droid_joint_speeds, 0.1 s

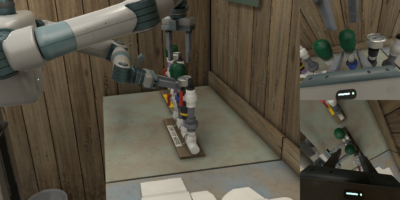R joints 102 -1 -90 63 -79 94 -163, 671 91 336, 0 0 -100, 74 -68 0, 72. L joints 65 31 -92 125 -9 -93 91, 675 92 222, 95 -1 -30, -1 -100 0, 54. Torso joints 761. Base. Camera 375 -1248 682, 11 93 -36, 99 -14 -6

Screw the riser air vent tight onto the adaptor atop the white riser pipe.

[-0.16, 0.04, -0.08, 0.15, -0.10, -0.16, 0.08, 0.44, 0.00, 0.01, 0.01, 0.00, 0.02, 0.01, 0.00, 0.89, -0.001, 0.000, 0.000, 0.00]
